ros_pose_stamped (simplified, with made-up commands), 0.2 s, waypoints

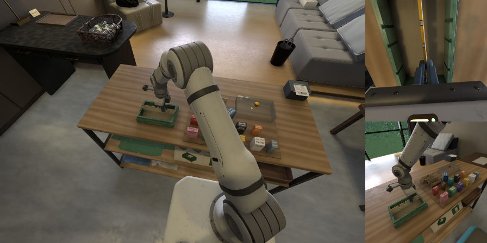R 547 384 62, 0 1 -100, 100 -1 0, 3. Base. Camera -5 164 770, 56 11 -82, 19 -98 0
pose: {position: {x: 0.5475, y: 0.3836, z: 0.0623}, orientation: {x: -0.712, y: -0.702, z: -0.003, w: 0.002}}
gripper: {position: 0.0032}
base: {forward: 0.0000, left: 0.0000, turn_left: 0.000}

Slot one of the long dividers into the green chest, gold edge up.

pose: {position: {x: 0.5476, y: 0.3837, z: 0.0570}, orientation: {x: -0.712, y: -0.702, z: -0.004, w: 0.002}}
gripper: {position: 0.0004}
base: {forward: -0.0002, left: 0.0000, turn_left: 0.000}
